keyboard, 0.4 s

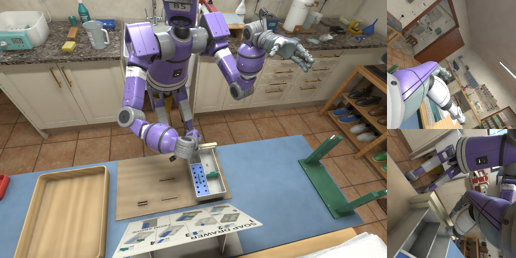R 85 775 540, 56 81 15, -21 -3 98, 14, tips 13 26 124, 15 64 126, 7 45 63, -11 43 56. L 322 298 545, -20 -3 -98, -98 -2 20, 96, tips 15 12 123, 21 -106 124, 4 -106 125, -13 -107 122. Base. Camera 863, 6 77 64, 100 -7 0

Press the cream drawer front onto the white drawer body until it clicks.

R> a39 r45 s4 k2 e17 l4 z25 thumb 1 -15 0 index 0 18 0 middle -1 -2 10 ring 1 -3 9
